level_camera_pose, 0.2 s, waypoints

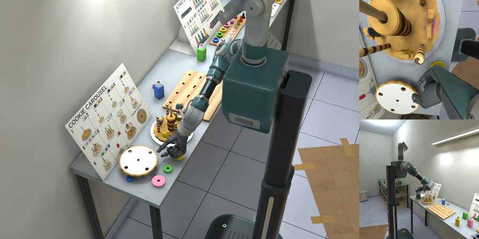R -108 1483 1247, -84 38 -39, 34 93 16, 13, tips 15 27 125, 15 66 126, 7 44 74, -10 40 66, -21 39 59. Base. Camera 1530, -2 72 70, 100 2 0
R473871562416538461534593516013t500500500i500500500m500500500r500500500l500500500 B500500500

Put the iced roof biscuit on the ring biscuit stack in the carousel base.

Rm499500499
